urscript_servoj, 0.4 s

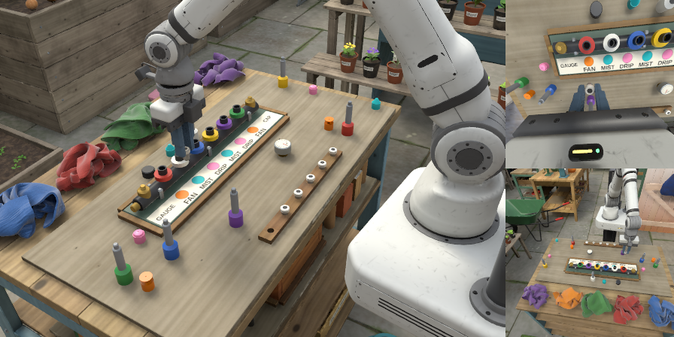R joints -20 29 104 0 48 13, 552 177 162, -1 0 -100, 11 -99 0, 18. Torso joints 537. Base. Camera -104 746 752, 51 -61 -61, -78 -62 -4
servoj([-0.3449, 0.5043, 1.8129, 0.0020, 0.8308, 0.2295])
rq_move(213)
set_torso([0.537])
set_base([0.000, 0.000, 0.0000])

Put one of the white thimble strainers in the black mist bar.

servoj([-0.3185, 0.6749, 1.5818, 0.0007, 0.8850, 0.2038])
rq_move(221)
